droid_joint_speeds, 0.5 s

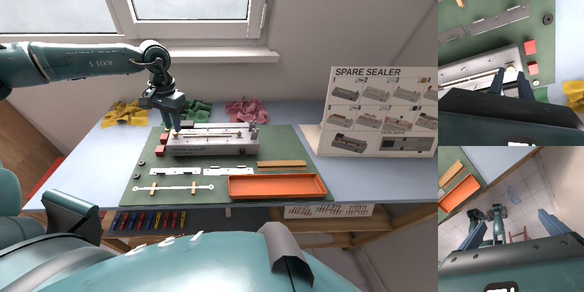R joints 143 70 -107 109 -61 115 -137, 337 -341 305, 0 1 -100, 0 -100 -1, 110. L joints 114 58 -113 103 -79 85 -148, 455 298 116, 1 0 -100, 17 99 0, 28. Torso joints 247. Base. Head 18 45. Camera 107 25 438, 67 22 -71, 31 -95 0

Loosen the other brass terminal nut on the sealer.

[0.00, 0.00, 0.00, 0.00, 0.00, 0.00, 0.00, 0.00, -0.02, 0.00, 0.00, 0.01, -0.02, -0.02, -0.02, 0.75, 0.000, 0.000, 0.000, 0.000, 0.00, 0.00]
